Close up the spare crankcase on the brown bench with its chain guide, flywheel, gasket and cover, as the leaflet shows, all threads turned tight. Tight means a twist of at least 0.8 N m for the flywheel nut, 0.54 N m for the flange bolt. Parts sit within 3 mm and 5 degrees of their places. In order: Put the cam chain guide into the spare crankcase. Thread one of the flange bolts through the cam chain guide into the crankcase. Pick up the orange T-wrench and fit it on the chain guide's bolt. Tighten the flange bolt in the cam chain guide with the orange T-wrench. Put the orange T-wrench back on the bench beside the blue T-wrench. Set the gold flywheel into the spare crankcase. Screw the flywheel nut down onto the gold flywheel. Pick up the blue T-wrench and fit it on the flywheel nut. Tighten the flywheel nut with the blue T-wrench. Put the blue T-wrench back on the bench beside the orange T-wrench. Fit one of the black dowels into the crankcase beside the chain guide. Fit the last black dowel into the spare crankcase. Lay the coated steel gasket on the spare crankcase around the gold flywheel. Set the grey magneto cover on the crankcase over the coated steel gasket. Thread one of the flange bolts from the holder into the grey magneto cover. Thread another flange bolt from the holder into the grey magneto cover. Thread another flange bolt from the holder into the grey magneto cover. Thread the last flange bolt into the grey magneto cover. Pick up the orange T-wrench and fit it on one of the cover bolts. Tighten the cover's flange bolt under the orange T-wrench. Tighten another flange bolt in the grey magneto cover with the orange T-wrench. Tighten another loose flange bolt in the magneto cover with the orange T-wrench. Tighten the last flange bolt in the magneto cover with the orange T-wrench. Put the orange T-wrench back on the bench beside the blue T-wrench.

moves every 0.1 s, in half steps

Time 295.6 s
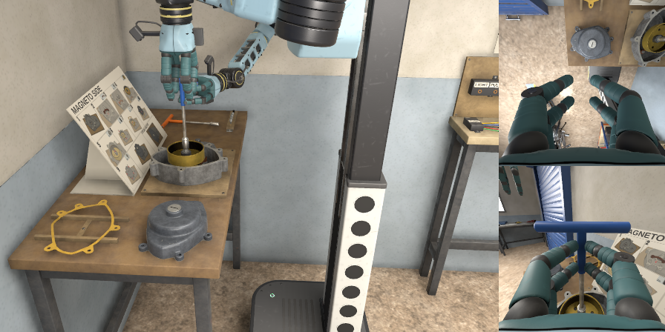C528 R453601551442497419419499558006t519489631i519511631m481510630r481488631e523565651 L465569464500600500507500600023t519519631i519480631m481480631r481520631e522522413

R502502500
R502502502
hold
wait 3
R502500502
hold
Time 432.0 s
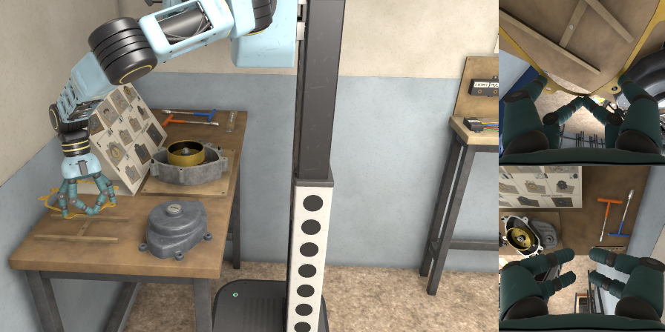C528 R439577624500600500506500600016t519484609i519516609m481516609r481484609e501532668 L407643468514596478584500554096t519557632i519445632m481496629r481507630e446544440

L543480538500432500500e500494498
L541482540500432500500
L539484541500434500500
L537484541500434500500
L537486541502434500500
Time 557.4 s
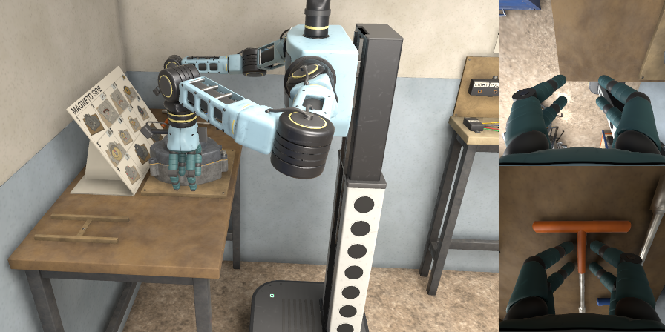C528 R430664657500600500516500599022t518481631i519520631m481519631r481481631e506605649 L465620464500600501506499600044t519531631i519470631m481469631r481530631e521575413

Rt500505500i500494500m500495500r500505500
Ri500494500m500495500r500505500
Rt500505500m500495500r500505500
Rt500499500i500494499m500495500r500505500
Ri500493499m500500499r500500499
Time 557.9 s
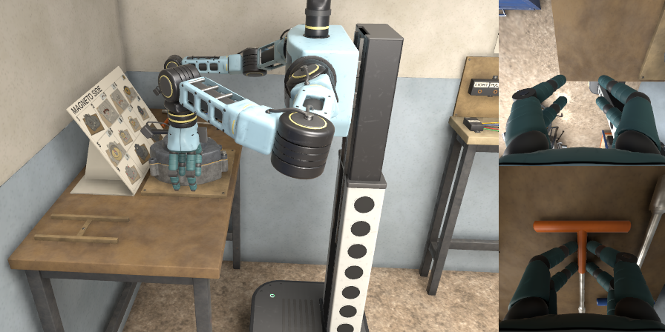C528 R430664657500600500516500599010t518487631i519514632m481513632r481487632e506605649 L465620464500600501506499600044t519531631i519470631m481469631r481530631e521575413

Rt500503499i500495498m500495498r500505498
Rt500511496i500486494m500485494r500514494
Rt500517493i500478488m500477489r500524488
Rt500517492i500475486m500474486r500526486
hold
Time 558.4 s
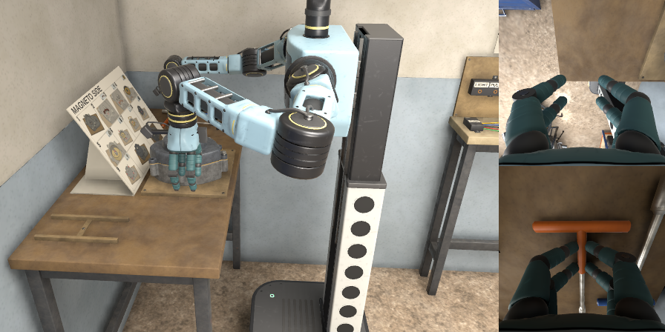C528 R430664657500600500516500599006t518489630i519511630m481511631r481489631e506605648 L465620464500600501506499600044t519531631i519470631m481469631r481530631e521575413

R502504500
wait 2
R502496500
R502486500
R502466500
R502450500
R504456499
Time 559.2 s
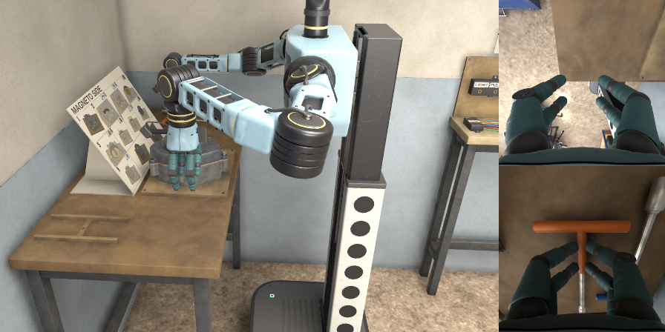C528 R430662657500600500516500599006t518489630i519511630m481511631r481489631e506604649 L465620464500600501506499600044t519531631i519470631m481469631r481530631e521575413

R504474499
hold
hold
R502498500
hold
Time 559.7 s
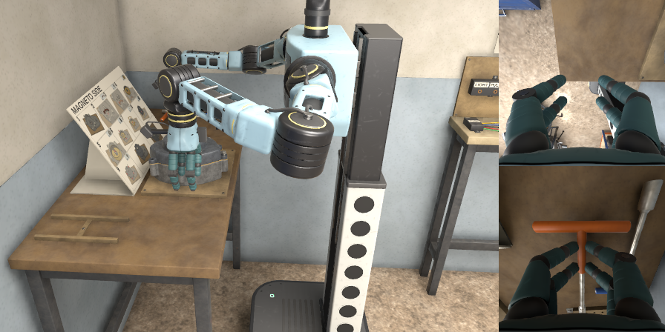C528 R430658657500600500516500599006t518489630i519511630m481511631r481489631e506603650 L465620464500600501506499600044t519531631i519470631m481469631r481530631e521575413

R504494499 L504496499
R504486499e496486501 L504488499e498492500
R502476500e496474501 L502478500e496480501
R502462500e496460499 L502464500e496464501
R502450500e496452499 L502452500e496454501
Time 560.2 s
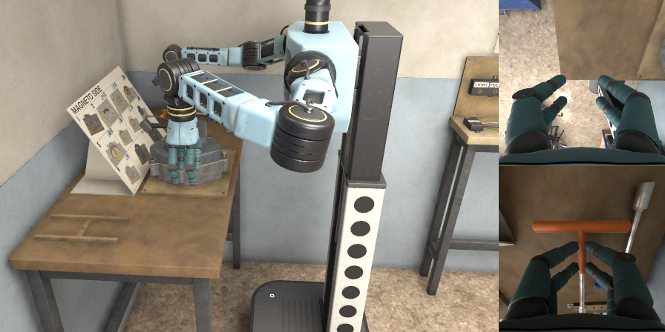C528 R430653657500600500516500599006t518489630i519511630m481511631r481489631e506599650 L465616464500600501506499600044t519531631i519470631m481469631r481530631e521572413

R502438500e496446499 L504440499e496448501
R502434500e496444499 L504436499e496448501
R502436500e496444499 L504440499e496448501
R502438500e496444499 L502442500e496448501
R502444500e498446498 L502446500e496448501
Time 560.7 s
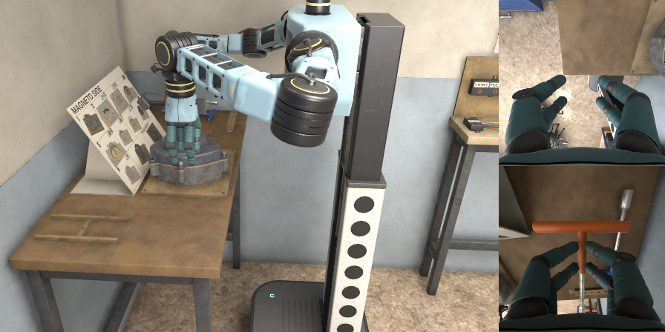C528 R430642657500600500516500599006t518489630i519511630m481511631r481489631e506588650 L465605464500600501506499600044t519531631i519470631m481469631r481530631e521561413

R504444499e498448498 L502446500e496448501
R504444499e498448498 L502446500e496448501
R504446499e497448497 L502448500e498448500
R502442500e495444497 L504444499e496446501
R502442498e495444497 L504444499e498446500
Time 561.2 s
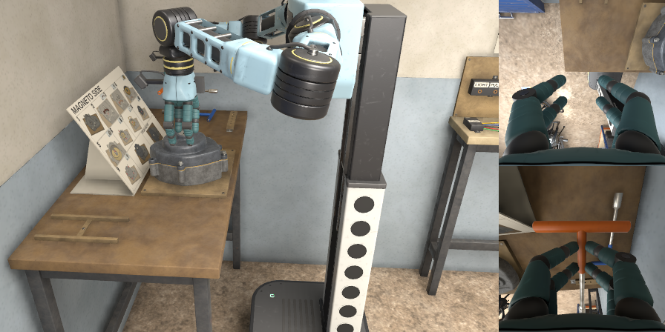C528 R430629657500600500516500599006t518489630i519511630m481511631r481489631e506576650 L465592464500600501506499600044t519531631i519470631m481469631r481530631e521550413

R502442498e496444499 L504444499e498446500
R502444498e496446499 L502446500e496448501
R502446500e496448499 L502448500e496450501
R504448499e497450497 L502450500e496452501
R504446499e497448497 L502448500e498450500
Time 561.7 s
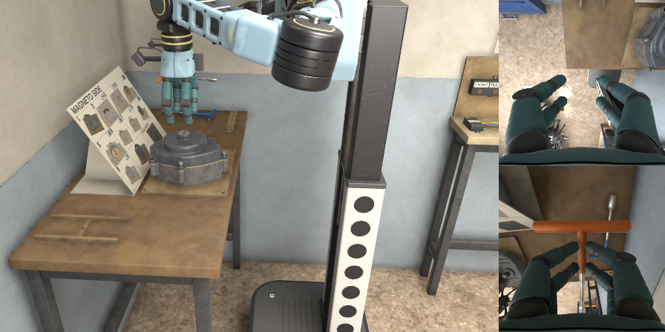C528 R430618657500600500516500599006t518489630i519511630m481511631r481489631e506565651 L465581464500600501506499600044t519531631i519470631m481469631r481530631e521538413

R504444499e497446497 L504448499e498446500
R502444500e495442497 L503446497e498444500
R502450500e495444497 L503452497e500444500
R502460500e495454497 L502462500e498452500
R504474499e497470497 L502476500e498468500
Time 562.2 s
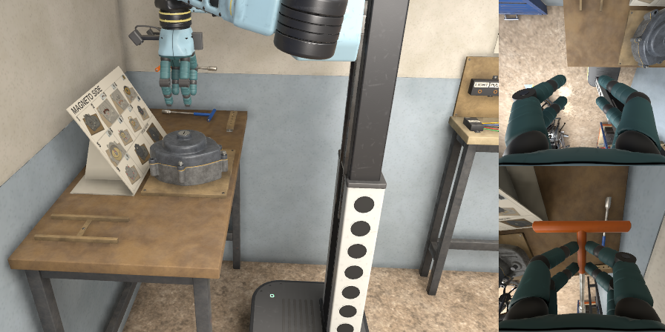C528 R430608657500600500516500599006t518489630i519511630m481511631r481489631e506553650 L465571464500600501506499600044t519531631i519470631m481469631r481530631e522527413

Rt500515493i500476488
hold
hold
R502474500
R502452500
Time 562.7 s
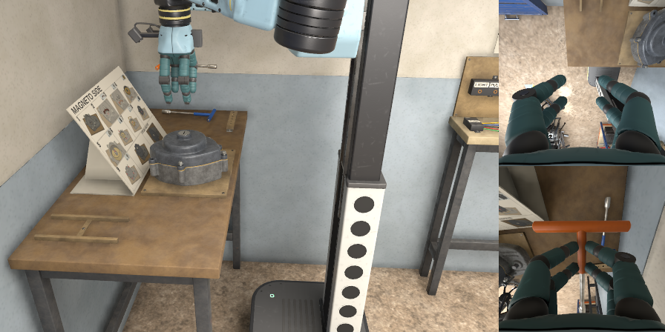C528 R430606657500600500516500599006t518489630i519511631m481511631r481489631e506552650 L465570464500600501506499600044t519531631i519470631m481469631r481530631e522525413

R504434499
R502430498
R495434489
R487442476500496502500
R471458451497480513500
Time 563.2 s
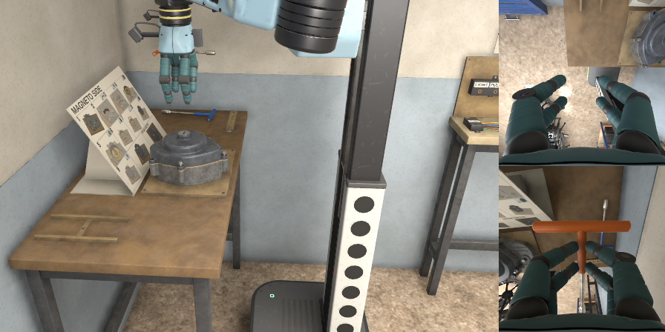C528 R428593654499600500514500599006t518489630i519511631m481511631r481489631e505548651 L465570464500600501506499600044t519531631i519470631m481469631r481530631e522525413

R456474428493460526500
R445490399490446537500
R441498378487440542500
R445500360483438545500
R451500351483438543500e496530480
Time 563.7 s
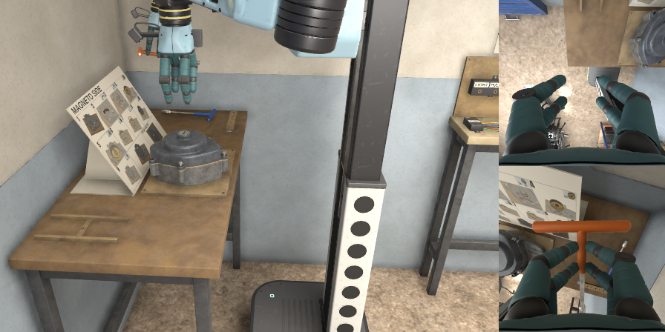C528 R417591634478597489479506598006t518489630i519511631m481511631r481489631e504552649 L465570464500600501506499600044t519531631i519470631m481469631r481530631e522525413

R464496342481440543500e498530482
R475494338479442544500
R488492333474444542500
R500488332472446543500
R515482333470448541500
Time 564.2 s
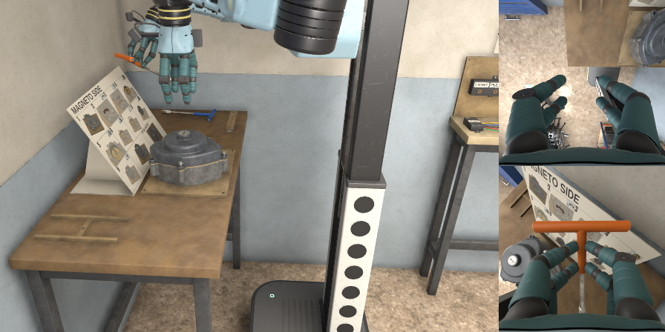C528 R410590596459581458435506576006t518489630i519511631m481511631r481489631e504559644 L465570464500600501506499600044t519531631i519470631m481469631r481530631e522525413

R527478334470452539500
R540474338467456538500
R552472341465458538500
R563468347463462537500e525546472
R574464353459466536500
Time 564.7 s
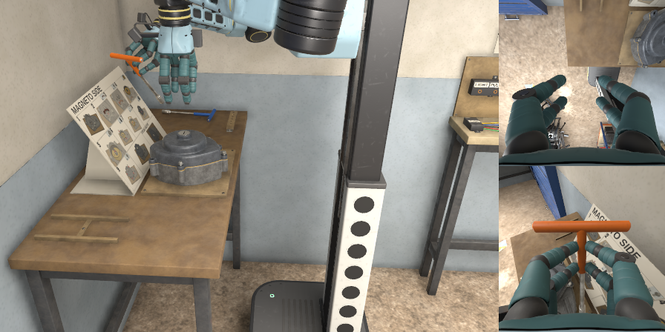C528 R419584561457556429414500551006t518489630i519511631m481511631r481489631e508569638 L465570464500600501506499600044t519531631i519470631m481469631r481530631e522525413

R586460360456472534500
R596456367454478533500
R609452380451486531500
R618454394449496528500
R621464416449514521500
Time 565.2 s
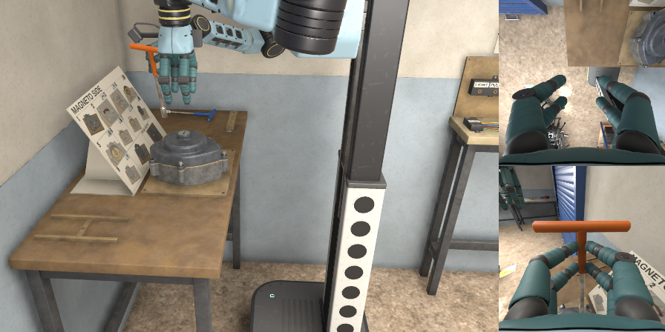C528 R440574535458519411410495542006t518489630i519511631m481511631r481489631e519581632 L465570464500600501506499600044t519531631i519470631m481469631r481530631e521525413

R615480438452526515500m500474485
R594504461465524508500
R567532477480514504500
R538562488
R517582492498500500500
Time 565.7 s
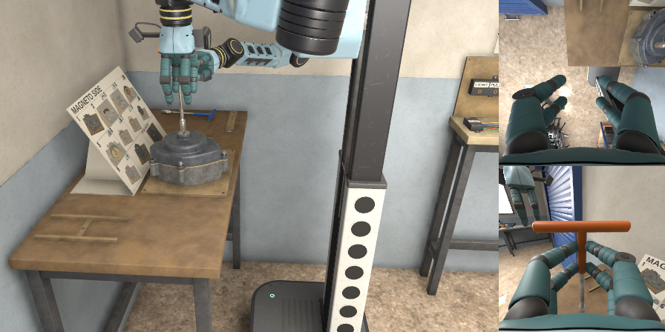C528 R456579527446500416416500554006t518489630i519511631m481511631r481489631e539588627 L465570463500600501506499600044t519531631i519470631m481469631r481530631e521525413

R504590499
R499588506
R497570515
R499544515
R504518507
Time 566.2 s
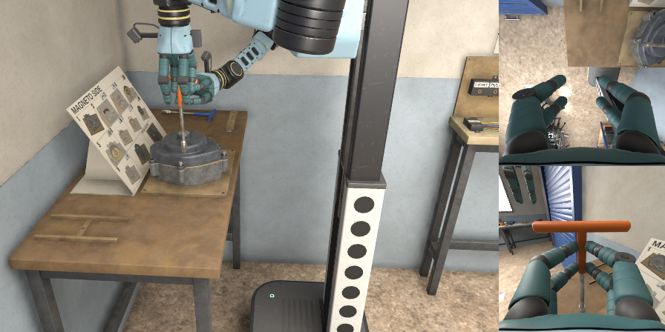C528 R455594527446500416416500554006t518489630i519511631m481511630r481489631e521576639 L464570464500600501506499600044t519531631i519470631m481469631r481530631e521525413

hold
hold
hold
hold
hold
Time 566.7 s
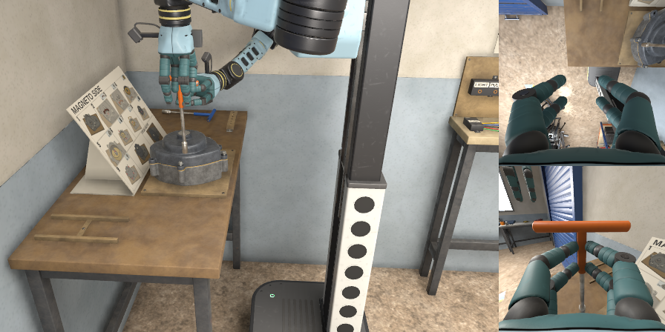C528 R456594527447500415415500553006t518489630i519511631m481511630r481489631e520575640 L465570464500600501506499600044t519531631i519470631m481469631r481530631e521525413

hold
hold
R503496503
hold
hold
R502498502
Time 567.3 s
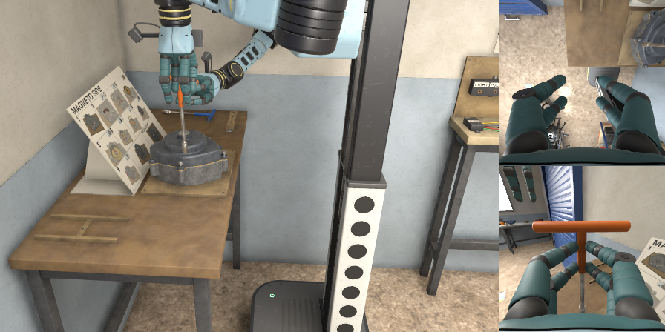C528 R456594528447500415415500553006t518489630i519511631m481511630r481489631e520575640 L465570464500600501506499600044t519531631i519470631m481469631r481530631e521525413

hold
R502498502500502500500
R502500502
R497508503500504502500
R489518505498504502500
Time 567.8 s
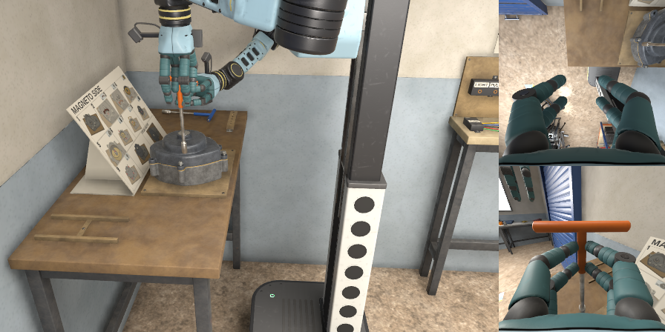C528 R455595528445500416416500555006t518489630i519511631m481511630r481489631e521576639 L465570464500600501506499600044t519531631i519470631m481469631r481530631e521525413

R485524507498506502500
R485526507498506502500
R491526506
R497522503
R500516502
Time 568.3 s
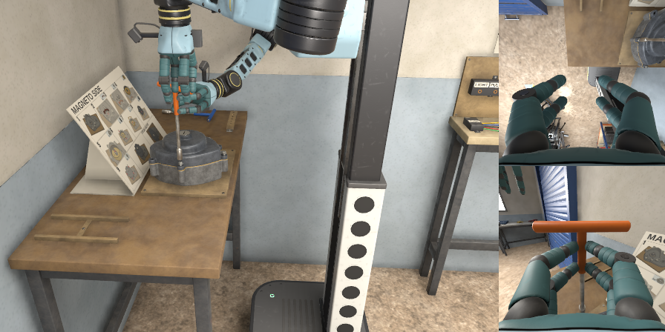C528 R452600528443498418418499557006t518489630i519511631m481511630r481489631e518576638 L465570464500600501506499600044t519531631i519470631m481469631r481530631e521525413

R502508502
R502504502
hold
R502500502
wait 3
R505498503
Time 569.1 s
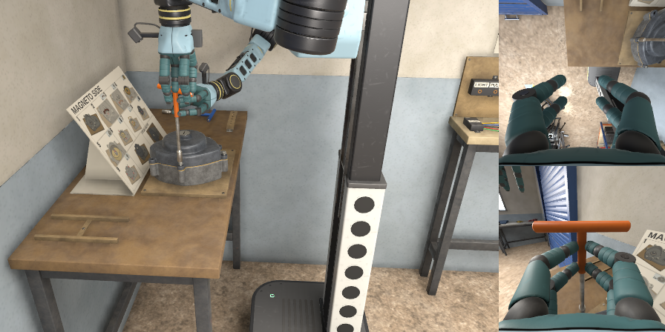C528 R452601528443499418418499557006t518489630i519511631m481511630r481489631e518576637 L465570464500600501506499600044t519531631i519470631m481469631r481530631e521525413

hold
R505500503
R503502503
hold
R502502502
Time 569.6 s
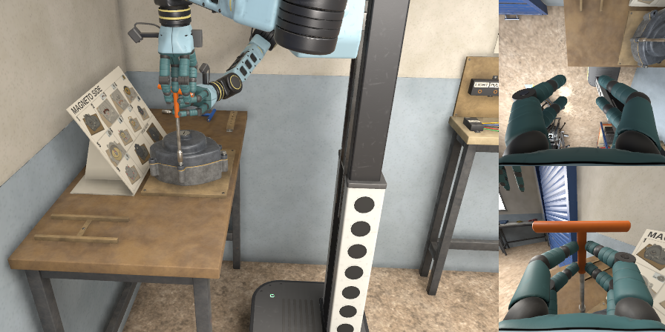C528 R452602529443499418418499557006t518489630i519511631m481511630r481489631e518576637 L465570464500600501506499600044t519531631i519470631m481469631r481530631e521525413

R502502502
R504504501
hold
hold
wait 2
R500500502
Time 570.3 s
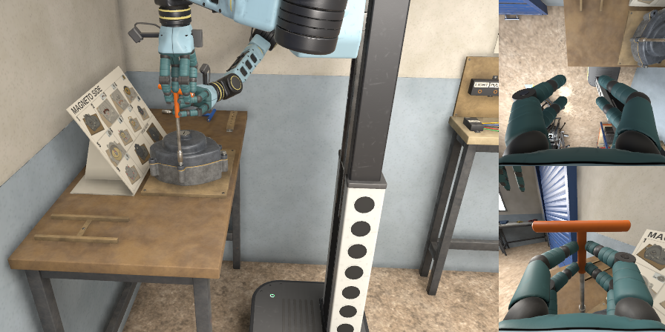C528 R453602529443498418418499557006t518489630i519511631m481511630r481489631e517576637 L465570464500600501506499600044t519531631i519470631m481469631r481530631e521525413

R502496502
R502494502
R502492502
R502492500
R502496500
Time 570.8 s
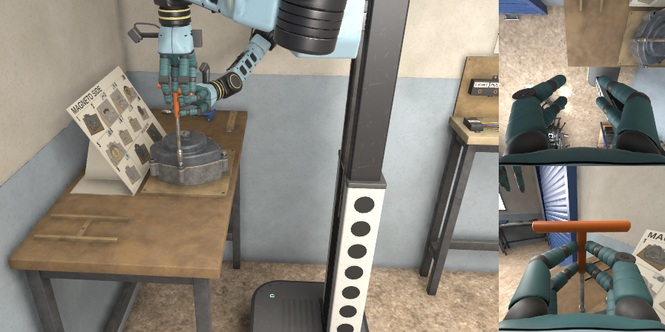C528 R452601529443499418418499557006t518489630i519511631m481511630r481489631e518576638 L465570464500600501506499600044t519531631i519470631m481469631r481530631e521525413

R504500499
R502502502
R502504502
hold
R502504502
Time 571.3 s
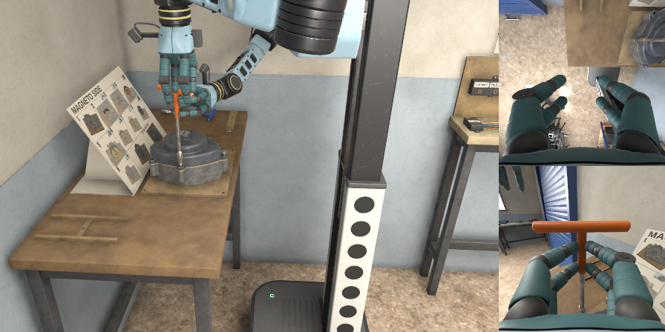C528 R452602528443499418418499557006t518489630i519511631m481511630r481489631e518576637 L465570464500600501506499600044t519531631i519470631m481469631r481530631e521525413

hold
hold
hold
hold
R502502502 L496502529500464500500t500489500i500510500m500511500r500489500
R502504502 L490504557500428500500t500494499i500510498m500510499r500490499
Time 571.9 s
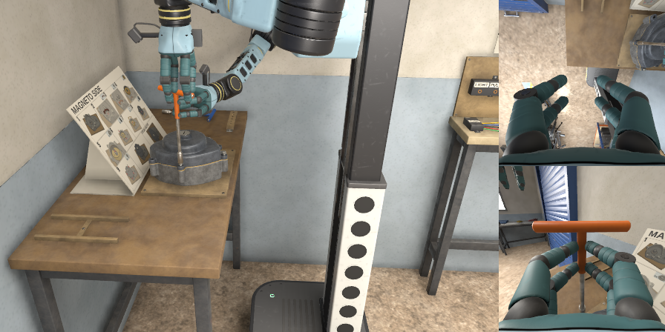C528 R453603528443499418418499557006t518489630i519511631m481511630r481489631e517576637 L464570466500600501496499600035t519525631i519474631m481473631r481526631e520525413

R502504502 L484506585500394500500t500497500i500504500m500503500r500497500
R501504504 L481508600500378500500t500496500i500504500m500504500r500496500
L481510609500370500500t500497501m500503501r500497501
L481510611500368500500t500496501
R504500501t500514494 L481510611500366502500t500494498i500511497m500510497r500490497e400528567
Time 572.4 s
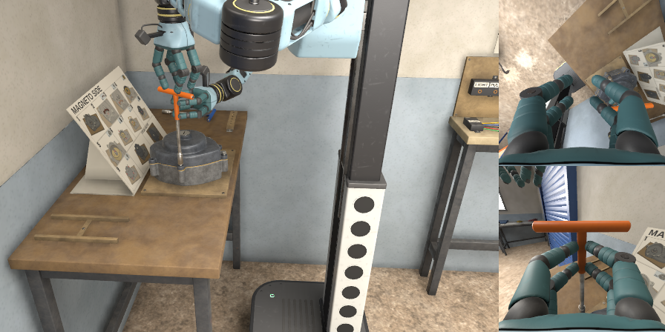C528 R452603529443499418418499557006t518489630i519511631m481511630r481489631e517576637 L460572484500600501426500567026t519521631i519479631m481479631r481520631e500532421

L481512611500366502500t500484494i500525490m500524490r500476490e406522574
L481512611500366502500t500500501i500499500m500500501r500501500
L481514613500366500500t500505502i500492503m500493503
L480516613500366500500e423500588
L481518609500368502500
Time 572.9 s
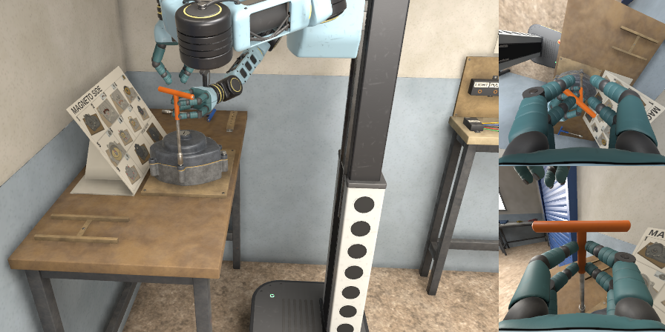C528 R452603529443498418418499557006t518489630i519511631m481511630r481489631e517576637 L455576510500600499406500467021t519519631i519482631m481482631r481518630e481537438

L483520600500378502500
L486520587500392502500
L490522566502420502500
L493524542502448502500
L497518523502474502500
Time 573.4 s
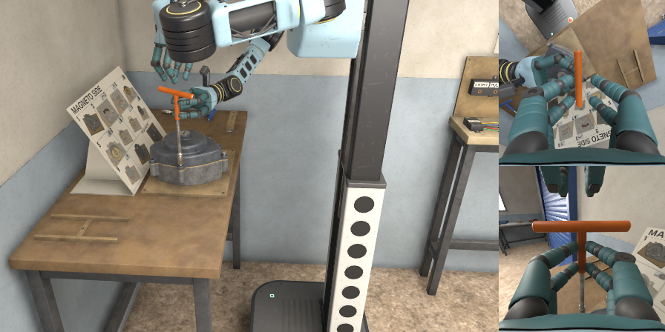C528 R453603529443498418418499557006t518489630i519511631m481511630r481489631e517576637 L452580526500600499444499417023t519520631i519481631m481481631r481519631e473538453

L498510511
L501504504
hold
hold
hold
L504522499500504500500
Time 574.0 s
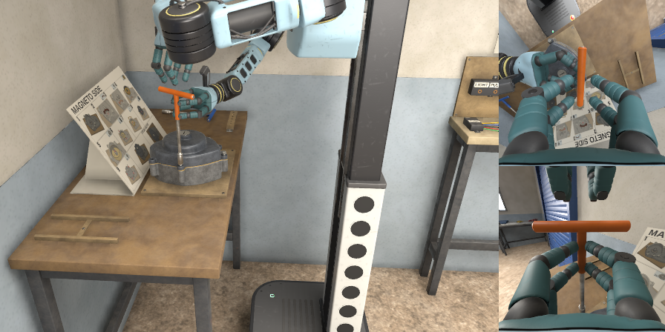C528 R453603529443498418418499557006t518489630i519511631m481511630r481489631e517576637 L452582527500600499446499416023t519520631i519481631m481481631r481519631e472539455

L504544501500506500500
L504554501500506500500
L504544501
L504528499
hold
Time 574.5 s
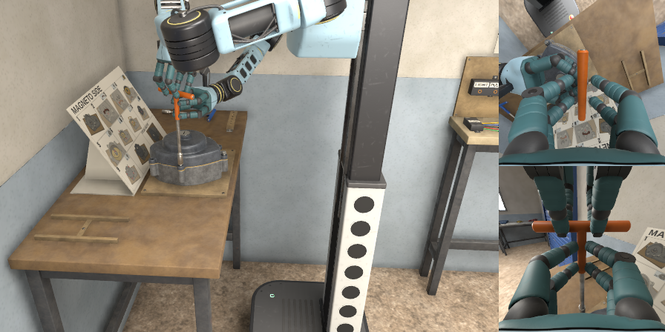C528 R452603529443498418418499557006t518489630i519511631m481511630r481489631e517576637 L452590527500600499444499417023t519520631i519481631m481481631r481519631e473542454

hold
Lt500495500i500505500m500505500r500496500
hold
Lt500495500i500505500m500505500
Lt500495500i500505500m500505500r500496500
Lt500495500i500505500m500505500r500496500
